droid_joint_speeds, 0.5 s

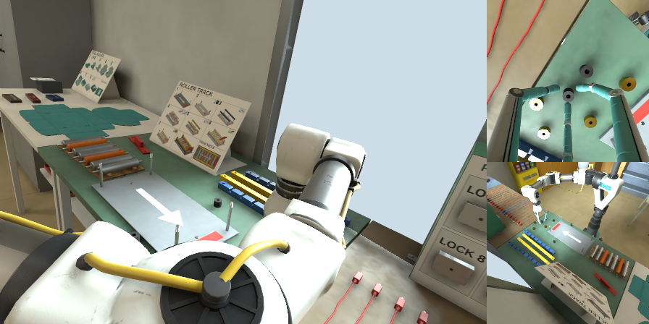R joints 85 53 -75 80 -98 95 100, 610 -313 15, 0 0 -100, -26 97 0, 40, tips 0 -26 199, 23 13 200, -23 13 200. Torso joints 281. Base. Camera 232 -589 453, 62 69 -38, 78 -61 16

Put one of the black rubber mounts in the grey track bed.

[0.00, 0.00, 0.00, 0.00, 0.00, 0.00, 0.00, 0.86, 0.000, 0.013, -0.001, -0.015, -0.009, 0.000, 0.015, -0.009, 0.000, 0.000, 0.000, 0.000, 0.000]
